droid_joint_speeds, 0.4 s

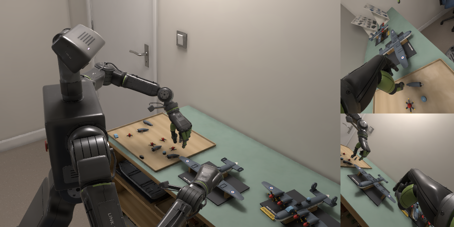R joints 3 51 -19 125 65 -25 -14, 440 -135 159, 45 47 -76, 54 53 65, 0, tips 21 44 80, 18 48 124, 6 44 74, -10 40 66, -22 38 59. L joints 74 65 -90 98 107 -46 -45, 467 255 87, 1 -1 -100, -42 91 -1, 23, tips 15 -21 124, 15 -74 126, 6 -43 74, -10 -40 66, -21 -39 59. Torso joints 459. Base. Camera -28 -1123 969, 28 85 -45, 95 -31 1

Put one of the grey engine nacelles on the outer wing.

[0.01, 0.00, -0.01, -0.01, 0.01, 0.00, 0.00, 1.00, 0.000, 0.000, 0.000, 0.000, 0.000, 0.000, 0.000, 0.000, 0.000, 0.000, 0.000, 0.000, 0.000, 0.000, 0.000, -0.31, 0.61, 0.09, 0.15, 0.37, 0.05, -0.63, 0.76, 0.000, 0.000, 0.000, 0.000, 0.000, 0.000, 0.000, 0.000, 0.000, 0.000, 0.000, 0.000, 0.000, 0.000, 0.000, 0.000, 0.000, 0.000, 0.000]
